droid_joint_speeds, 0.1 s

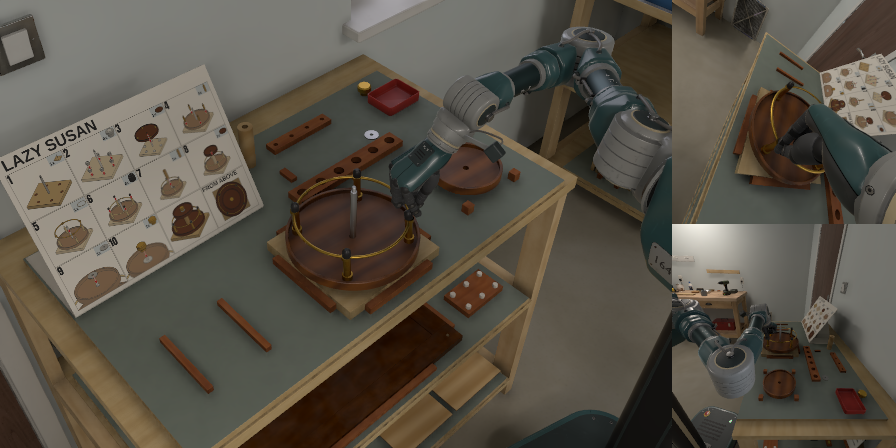R joints 105 124 -100 139 -105 62 -162, 310 -380 127, 1 0 -100, 100 0 1, 0, tips 7 45 124, 19 40 121, 6 43 70, -10 41 62, -21 40 56. Torso joints 648. Base. Camera 883 426 1066, -33 -63 -70, -89 46 0

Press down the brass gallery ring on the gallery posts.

[0.14, -0.05, 0.25, 0.01, 0.22, 0.29, 0.00, 1.00, 0.000, -0.078, 0.010, -0.011, 0.076, 0.013, 0.000, -0.005, 0.012, 0.000, 0.000, 0.009, 0.000, 0.000, 0.000, -0.006, 0.001, 0.000, 0.01]
